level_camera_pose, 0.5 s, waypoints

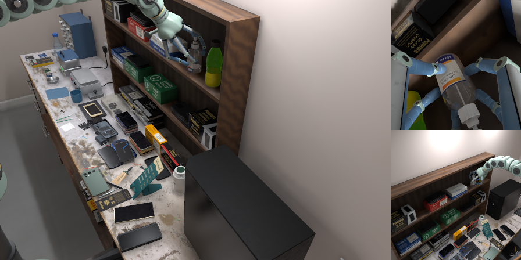R 12 478 1074, 56 79 27, 71 -62 34, 61, tips 0 -36 191, 30 -10 191, 22 30 191, -21 30 191, -29 -9 191. Camera 1059, 2 61 79, 100 -4 0
R503620519556579527571438534061t500500500i500500500m500500500r500500500l500500500

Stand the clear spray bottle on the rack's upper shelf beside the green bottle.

R503620519556579527571438534086t500485500i518494500m508511500r492512500l481494500
